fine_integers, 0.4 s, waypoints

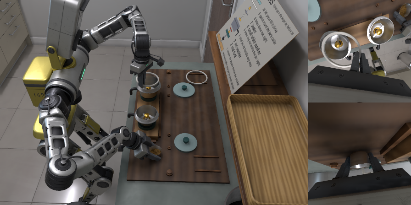R 444 -242 877, 67 15 -73, -21 98 0, 52. L 369 9 1058, -4 -5 -100, -50 -87 6, 5. Base. Camera 453 -953 1880, -2 71 -70, 100 3 1
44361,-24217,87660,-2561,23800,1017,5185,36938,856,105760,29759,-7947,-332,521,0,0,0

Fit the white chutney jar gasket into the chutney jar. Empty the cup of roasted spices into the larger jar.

44363,-24226,87668,-2567,23804,1019,4204,37339,-11138,104760,29402,-7982,-331,0,-7,4,1
